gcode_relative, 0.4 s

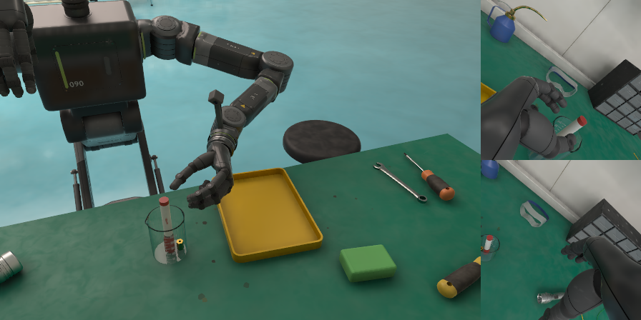R 523 -66 363, 0 0 -100, 100 0 0, 96, tips 15 -12 123, 21 106 124, 4 106 125, -13 107 122, -28 104 102. L 612 145 131, 36 -91 -21, -93 -37 0, 41, tips 15 -19 124, 24 -75 125, 6 -74 125, -10 -40 66, -22 -39 60. Camera 1157 54 588, -77 28 -57, 34 94 1

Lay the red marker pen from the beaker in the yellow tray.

T2 G91 G1 X9.1 Y-20.1 Z-4.6 A-2.1 B-0.7 C0.3 S30.4
T2 M100 (thumb) 0.1 -5.2 -0.5
T2 M100 (index) 0.0 2.0 0.0
T2 M100 (middle) 0.0 3.3 -0.5
T2 M100 (ring) 0.0 0.3 -1.1
T2 M100 (little) 0.4 0.0 -1.0
